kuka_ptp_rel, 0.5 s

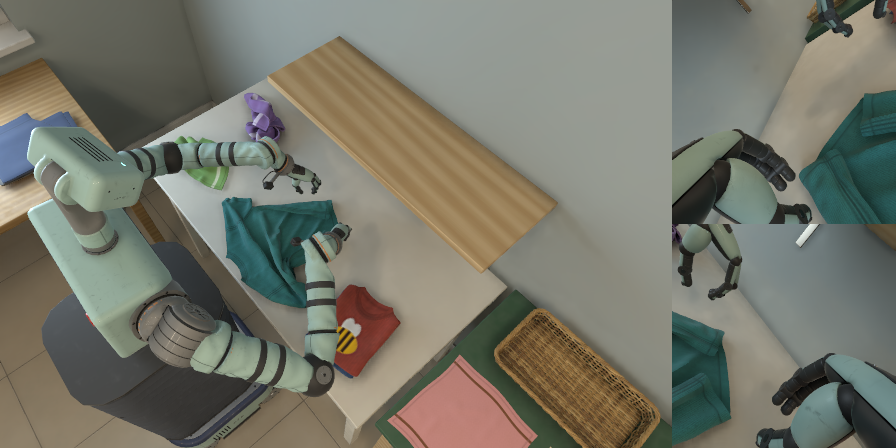R joints 37 48 -34 114 55 -79 63, 522 -168 116, 12 9 -99, 96 26 14, 24, tips 13 21 104, 18 58 105, 4 58 106. L joints 52 27 -39 86 63 -73 33, 575 42 90, 4 -6 -100, -79 61 -7, 24, tips 13 -21 104, 17 -58 105, 4 -58 105. Torso joints 253. Base. Camera 101 -643 1276, 34 39 -86, 76 -65 0

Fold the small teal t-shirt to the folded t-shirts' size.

R: PTP_REL {A1 -0.01, A2 -0.01, A3 -0.01, A4 0.10, A5 -0.02, A6 -0.10, A7 0.09}
L: PTP_REL {A1 5.58, A2 -10.34, A3 -4.21, A4 -23.04, A5 4.64, A6 10.17, A7 -22.74}
L: GRIP(24.3)
